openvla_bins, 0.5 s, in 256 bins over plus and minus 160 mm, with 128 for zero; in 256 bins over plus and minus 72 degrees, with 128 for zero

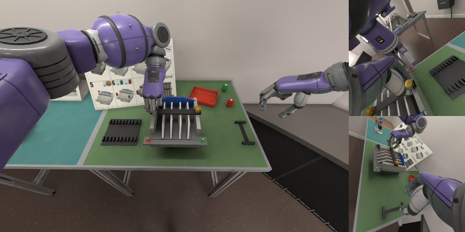R 311 -19 418, 0 65 76, -76 -50 42, 35, tips 15 21 125, 24 72 125, 6 72 125, -10 40 66. L -77 -34 487, 0 64 77, 4 -77 64, 22, tips 16 -28 124, 25 -64 126, 6 -65 126, -10 -43 56. Base. Head 0 50. Camera 503, 0 -64 -76

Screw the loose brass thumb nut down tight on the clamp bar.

128 128 128 128 128 128 96 128 128 128 128 128 128 128 128 128 128 128 128 127 126 126 128 63 50 73 128 131 128 128 125 128 128 127 128 128 130 131 128 128 128 128 128
